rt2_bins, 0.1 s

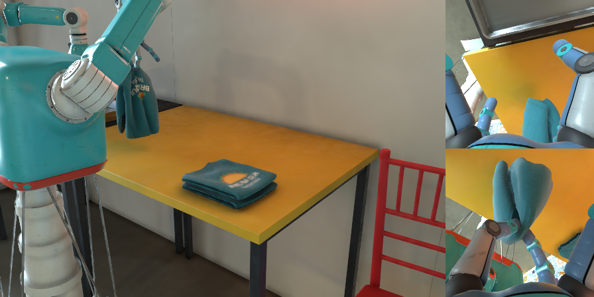R 397 64 274, 0 0 -100, -8 -100 0, 3, tips 0 -6 123, 96 0 108, 0 10 122, -97 0 108. L 363 334 204, 0 0 -100, 81 59 0, 100, tips 0 57 123, 96 0 108, 0 -56 123, -96 0 108. Base. Camera -440 -1147 534, 67 65 -36, 69 -72 -1

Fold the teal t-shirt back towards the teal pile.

0 127 129 130 128 128 117 255 128 128 128 128 128 128 128 128 128 128 128 128 128 128 128 128 128 128 52 128 128 128 128 128 128 128 128 128 128 128 128 128 128 128
